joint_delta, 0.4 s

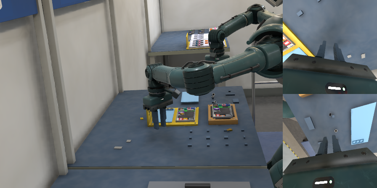R joints 105 49 -110 121 94 -77 -39, 379 -180 97, 0 0 -100, 94 34 0, 16. L joints 80 62 -88 103 -96 84 20, 447 314 50, 0 0 -100, 36 93 0, 25. Torso joints 343. Base. Camera -207 1544 592, 49 -83 -29, -87 -48 -9

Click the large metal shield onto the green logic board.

L494460522228518496483500 B500500500
